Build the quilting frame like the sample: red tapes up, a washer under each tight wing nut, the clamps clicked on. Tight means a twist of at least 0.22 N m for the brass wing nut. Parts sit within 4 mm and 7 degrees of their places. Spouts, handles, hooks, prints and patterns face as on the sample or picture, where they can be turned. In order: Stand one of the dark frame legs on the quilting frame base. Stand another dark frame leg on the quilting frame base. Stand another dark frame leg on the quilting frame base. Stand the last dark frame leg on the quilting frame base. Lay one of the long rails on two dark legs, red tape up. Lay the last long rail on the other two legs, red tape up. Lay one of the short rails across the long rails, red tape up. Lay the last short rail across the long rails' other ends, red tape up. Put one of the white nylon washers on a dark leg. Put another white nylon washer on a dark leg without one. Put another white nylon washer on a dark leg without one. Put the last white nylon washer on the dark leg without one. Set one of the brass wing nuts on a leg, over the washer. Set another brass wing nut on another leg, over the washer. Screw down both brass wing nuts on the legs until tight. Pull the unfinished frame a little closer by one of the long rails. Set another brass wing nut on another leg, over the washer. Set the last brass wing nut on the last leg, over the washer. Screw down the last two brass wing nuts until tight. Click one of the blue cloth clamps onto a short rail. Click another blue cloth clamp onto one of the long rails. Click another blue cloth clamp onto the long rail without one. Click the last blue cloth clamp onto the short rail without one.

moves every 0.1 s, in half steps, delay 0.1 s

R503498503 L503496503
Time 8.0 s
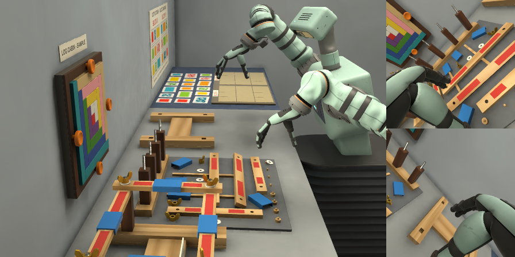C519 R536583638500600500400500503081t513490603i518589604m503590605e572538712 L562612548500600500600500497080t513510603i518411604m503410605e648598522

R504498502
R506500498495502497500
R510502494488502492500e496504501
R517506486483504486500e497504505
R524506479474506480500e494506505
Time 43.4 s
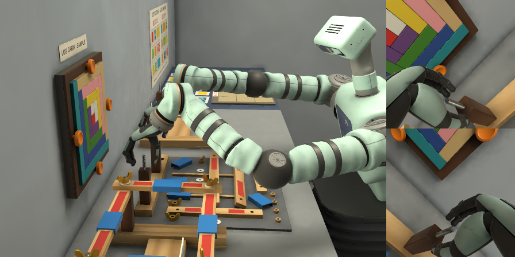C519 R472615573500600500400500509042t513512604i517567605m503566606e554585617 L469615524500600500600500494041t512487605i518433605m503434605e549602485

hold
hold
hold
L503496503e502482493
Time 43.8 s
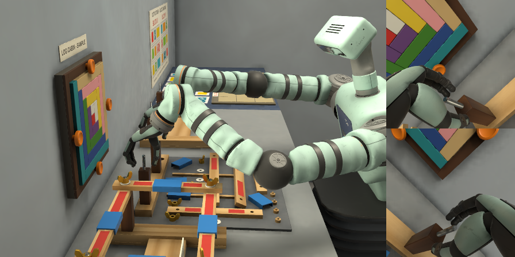C519 R472615573500600500400500509042t513512604i517567605m503566606e554585617 L469615523500600500600500494041t512487605i518433605m503434605e549602485

Le504462483
Le506454482
Le507454486
Le506452489
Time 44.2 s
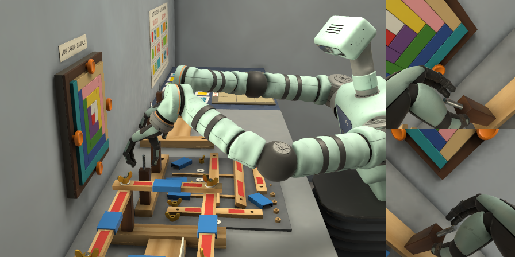C519 R473615573500600500400500509042t513512604i517567605m503566606e554585617 L469615524500600500600500494041t512487605i518433605m503434605e551593480

Le506452495
Le506462500
hold
hold
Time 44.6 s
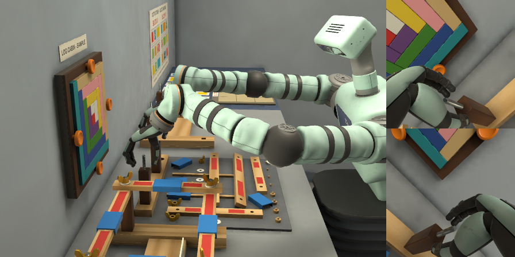C519 R473615573500600500400500509042t513512604i517567605m503566606e554584617 L469614524500600500600500494041t512487605i518433605m503434605e552584479

L503500500
hold
hold
R507516502 L504512502
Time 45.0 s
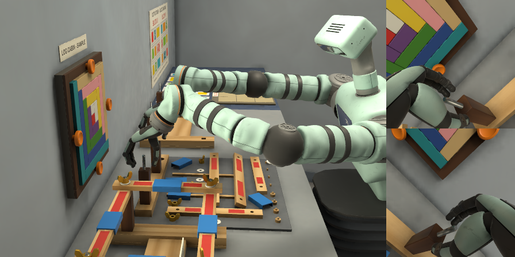C519 R472615573500600500400500509042t513512604i517567605m503566606e554584617 L469615523500600500600500494041t512487605i518433605m503434605e552585479

R507534502500502500500 L504532502
R504540502 L503540500501500502500
R506540500 L502540499
R506532500 L503530500
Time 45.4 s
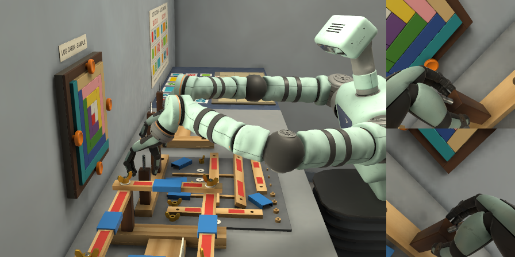C519 R473624573500600500400500510042t513512604i517567605m503566606e554589618 L469624523500600500600500494041t512487605i518433605m503434605e553589477

R504522502 L504520502
R505510503 L504510502
hold
hold
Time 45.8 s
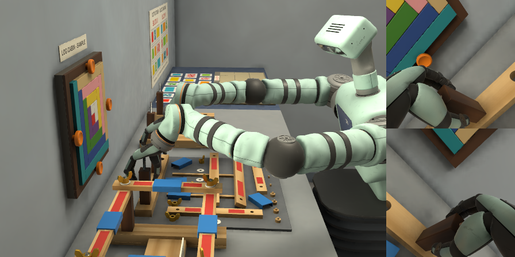C519 R473627573500600500400500510042t513512604i517567605m503566606e554591619 L469627523500600500600500493041t512487605i518433605m503434605e553591477

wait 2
Rt500503500i500497500m500497500 Lt501497500i500503500m500502500
Rt500509500i500492500m500491500 Lt501491500i500508500m500508500
Rt500503500i500496500m500497500 Lt500497500i500504500m500504501
Rt501508499i500495499m500497499 Lt500492499i500504500m500502500
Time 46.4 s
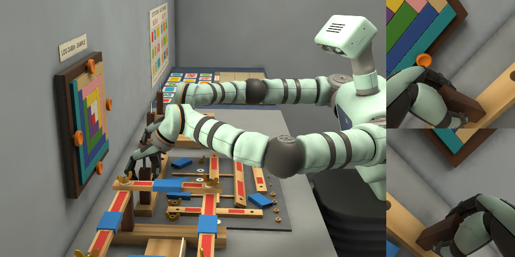C519 R473627573500600500400500510031t513517604i517561605m503560606e554591619 L469627523500600500600500494031t513482605i518439605m503439605e553591477

Rt500501500i500498500m500497500 Lt500499500i500502500m500501500
Rt500503500i500496500m500495500 Lt500496500i500505500m500505500
Rt500502500 Lt500502500i500505500
Rt500503500i500496500m500500499 Li500504500m500505500
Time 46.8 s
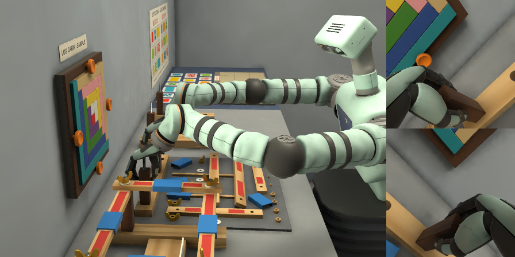C519 R473627573500600500400500510026t513519604i517558605m503558606e554591619 L469627523500600500600500494026t513481605i518442605m503442605e553591477

Rt500507499i500496499m500497499 Lt501492498i500504499m501501499
Rt501517496i500490498m500494498 Lt502480495i500509497m501504498
Rt502526491i500485495m501490497 Lt503471490i499514495m501506497
Li499515495m500507497
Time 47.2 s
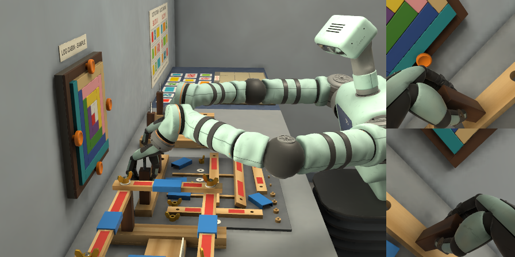C519 R473627573500600500400500510023t513521604i518557605m503557605e554591619 L469627523500600500600500494023t513479604i518444605m504443605e553591477

R504494502t503526490i499483494m501489496 L503492503t502474491i499516495m500508497
R504474502 L503480503
R507454508 L504464505
R518446530 L511450512
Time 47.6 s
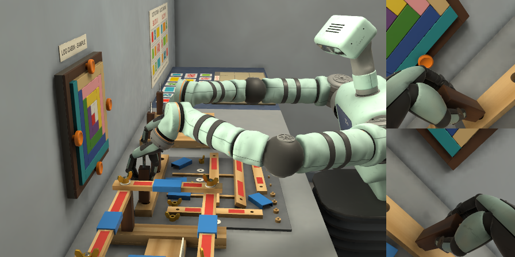C519 R473623573500600500400500510022t513522604i517556605m504557605e554589619 L469624523500600500600500494022t513478604i517443605m504443605e553589477

R528448553 L517444525
R533462577e502490588 L528456547
R536480590499498498500t502525491i500484495m500490497e507496603 L537472564e491478523
R539490593 L540484571499498498500
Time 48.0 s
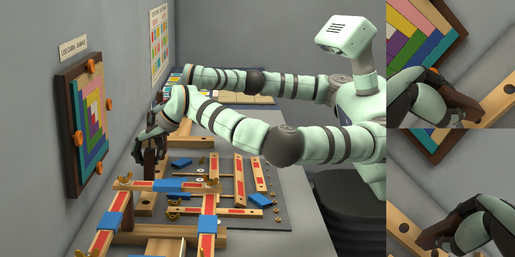C519 R479615588499600500400500509022t513522604i517556605m504557605e554587639 L474615533500600500600501494022t513478604i517443605m504443605e552584480

R539492593500498500500 L540488571
R540492595500498500500t502523492i499485495 L542490570
R542494594500498497500t502522493 L543492568
R540494592500498497500t501521493i499486496m500491497 L543492571500498500500
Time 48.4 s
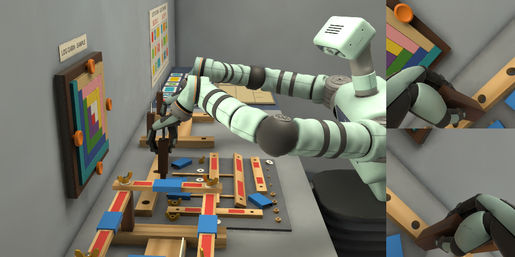C519 R487614608499600500400499508022t513522604i518556605m504557605e561588660 L483614548500600500600500495022t513478604i517443605m504443605e550580486

R539494591t501520493i499487496 L542494570
R539494593m500492497 L541494568
R539494593502498499500t501519494i500488496 L542492570
R540494592 L542494570
